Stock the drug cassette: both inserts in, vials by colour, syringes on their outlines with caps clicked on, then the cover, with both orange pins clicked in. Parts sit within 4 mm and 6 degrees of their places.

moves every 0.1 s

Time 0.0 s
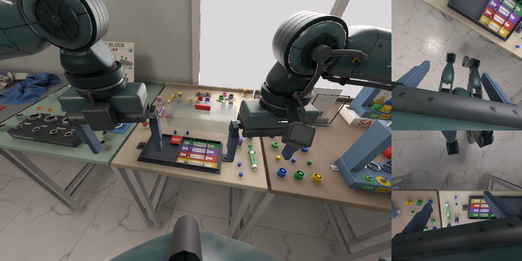C542 R529566303501600500400501495110e602524295 L463559303500600501600500504110e389517289 E497542

hold
E502508
E507525
E512541
E512542
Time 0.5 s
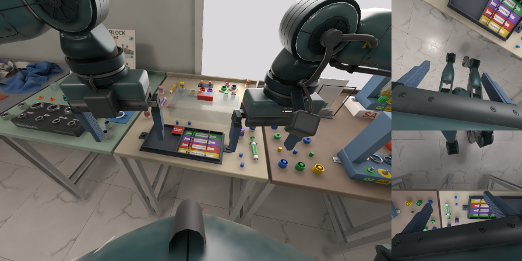C546 R531564304501600500400501497110e604522294 L464558305500600501600500502110e391516292 E498546

hold
hold
hold
hold
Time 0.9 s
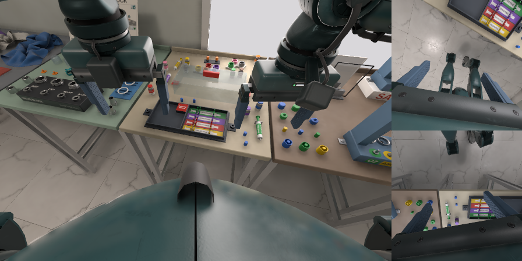C552 R533562304501600500400501500110e606520292 L466556307500600501600500499110e392514296 E500552

hold
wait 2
B497501500
B490502500
B484504500
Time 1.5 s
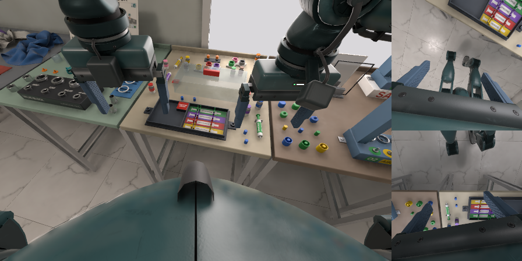C552 R533563304501600499400501500110e606520292 L466556307500600501600500499110e393514297 E500552

B486503500
B494503498
B501507492
B503515483
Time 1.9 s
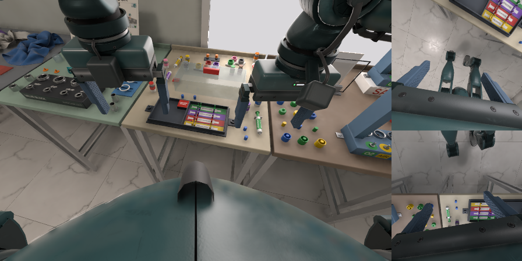C552 R533563304501600500400501500110e605520292 L466556307500600501600500499110e392514295 E500552

B504522475
B504528468
B505531464
B505533461
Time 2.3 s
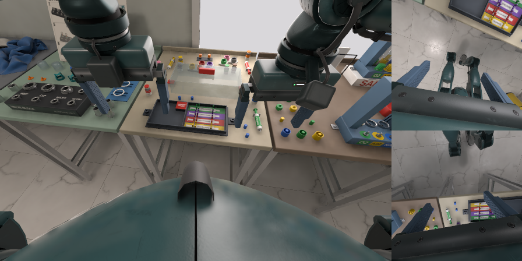C552 R533562304501600500400501500110e606520293 L466556307500600501600500499110e393514294 E500552

B505533461
B504531464
B504527468
B503521474
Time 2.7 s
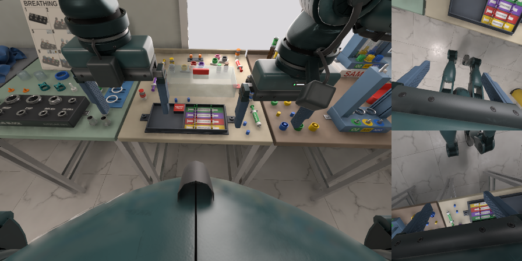C552 R533562304501600500400501500110e606520292 L466556307500600501600500499110e393514296 E500552

B502514483
B501507493
B506501498
B516499500
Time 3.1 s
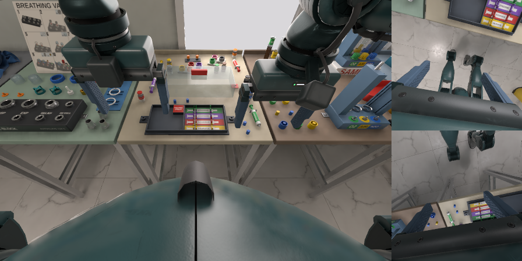C552 R533562304501600500400501500110e606520292 L466556307500600501600500499110e393514296 E500552

B531499500
B544500500
B553501500
B560501500
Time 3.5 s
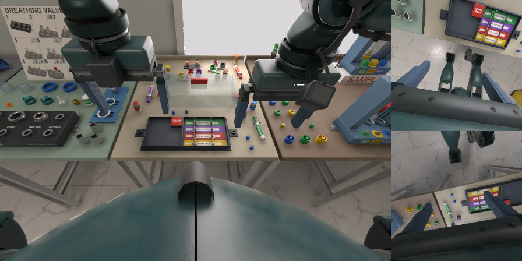C552 R533562304501600500400501500110e606520292 L466556307500600501600500499110e392514296 E500552

B563500499
B563500499
B558500499
B551500500
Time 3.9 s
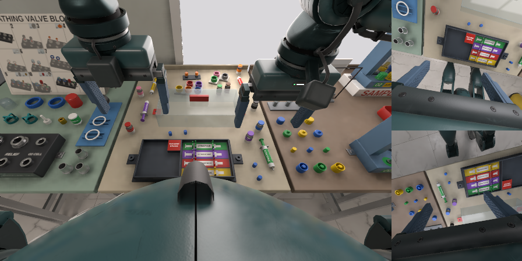C552 R533563304501600500400501500110e606520291 L466556307500600501600500499110e392514296 E500552

B541500500
B529500500
B514500500
hold
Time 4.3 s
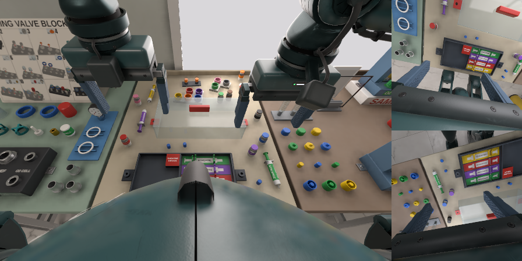C552 R533563304501600499400501500110e606520291 L466556307500600500600500499110e393514296 E500552

hold
hold
hold
hold
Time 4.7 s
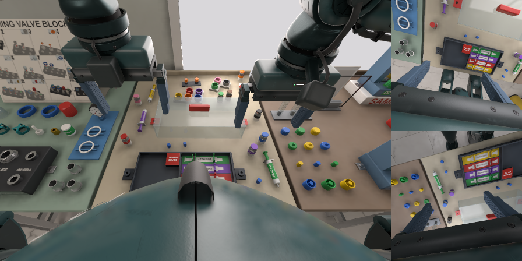C552 R533562304501600500400501500110e606520292 L466556307500600501600500499110e393514296 E500552

hold
hold
B500500504
B500500514
B500500527
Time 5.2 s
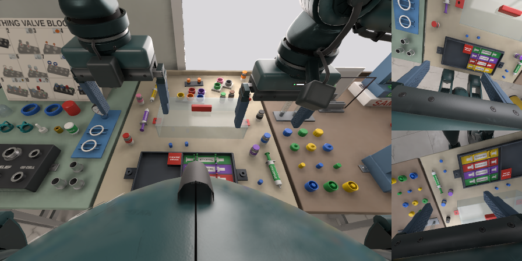C552 R533562304501600500400501500110e606520291 L466556307500600501600500499110e393514297 E500552

B500500541
B500500553
B500500563
B500500570
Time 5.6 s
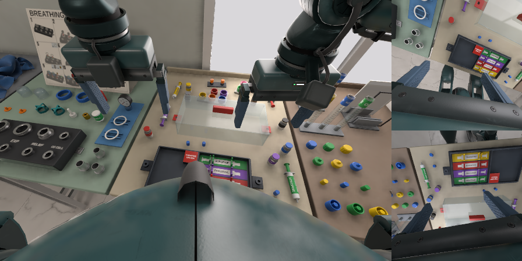C552 R533562304501600500400501500110e607520289 L466556307500600501600500499110e394514299 E500552

B500500575
B500500577
B500500577
B500500574
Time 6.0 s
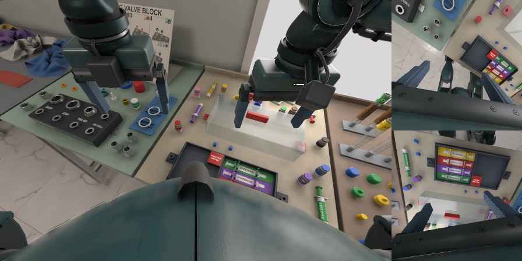C552 R533562304501600500400501500110e607520289 L466556307500600501600500499110e394514299 E500552

B500500567
B500500560
B500500549
B500500536
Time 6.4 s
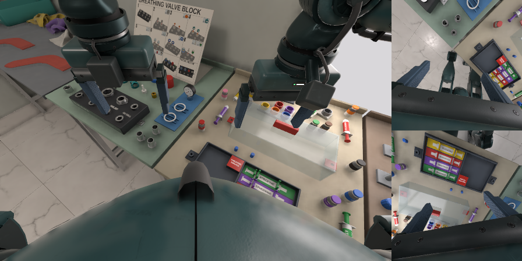C552 R533562304501600500400501500110e606520292 L466556307500600501600500499110e393514296 E500552

B500500523
hold
hold
hold
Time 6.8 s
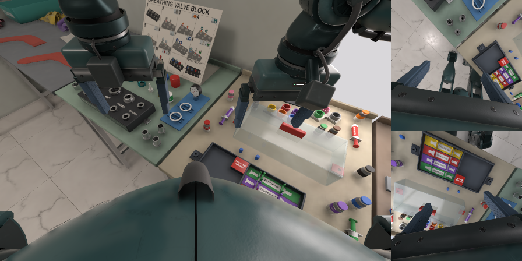C552 R533562304501600500400501500110e606520292 L466556307500600501600500499110e392514296 E500552

R507505508500506500460 B500500501
R516512518500512500460
R526520529500520500460
R533524537500526500460
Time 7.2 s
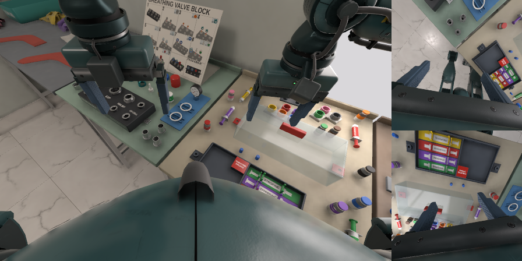C552 R541568313501600499402501521082e609524289 L466556307500600501600500499110e392514296 E500552

R538527542500530500460
R539528543501531499466
R540529543501531499500
R540529544501531499500e505510495
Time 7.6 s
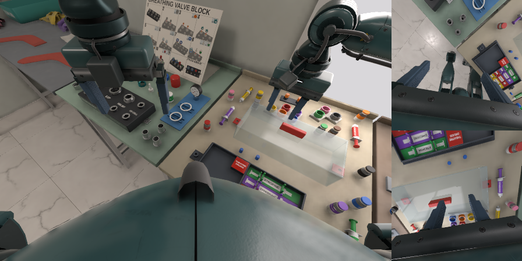C552 R557580331500600499421501562046e614530284 L466556307500600501600500499110e392514296 E500552

R539529543501530500500e501506499
R539529543501531500500e498507503
R539528543501531499500
R538527543501530499500
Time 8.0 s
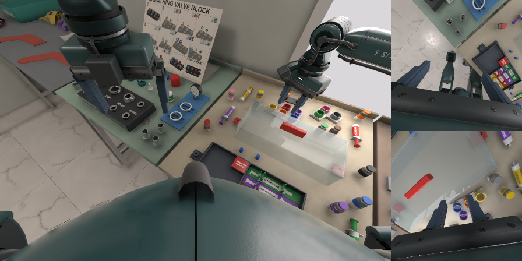C552 R573591349500600499456501590043e614533285 L466555307500600501600500499110e393513296 E500552

R537527543501530500500
R534525540501528500500
R527520531501522499500
R517513520501514499500
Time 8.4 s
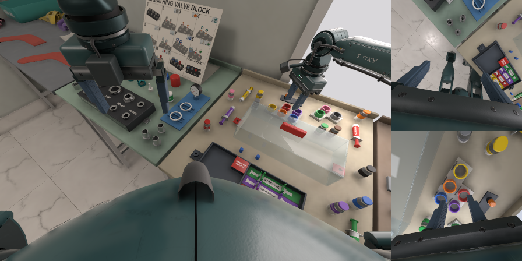C552 R586601363500600499491501600043e608538292 L466555307500600501600500499110e393513296 E500552

R508506511501507499500
hold
R500499501501500500500
hold
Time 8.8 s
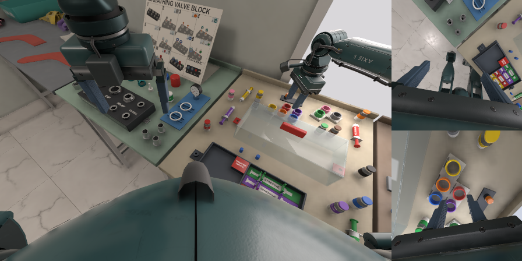C552 R587602365500600500495500600043e606539293 L466555307500600501600500499110e393513296 E500552

R499501501
R496507504
R494513506
R496516504
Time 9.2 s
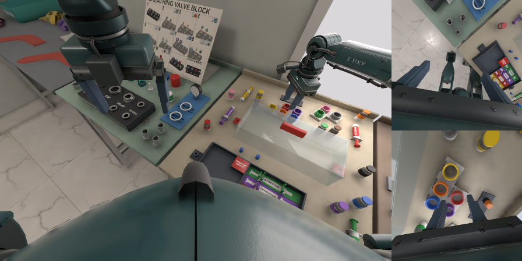C552 R585605367500600500494500600043e605540295 L466555307500600501600500499110e393514296 E500552

R499516501501500500500
R500510500
hold
hold
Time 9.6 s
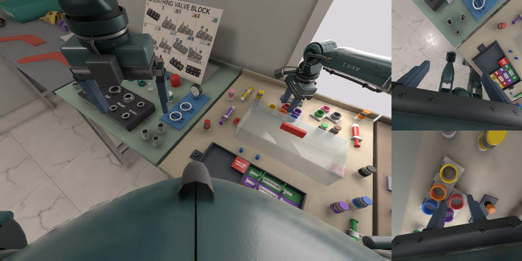C552 R586609367500600501495499600043e604542295 L466555307500600501600500499110e393513296 E500552

R499500500500500500476
hold
hold
hold
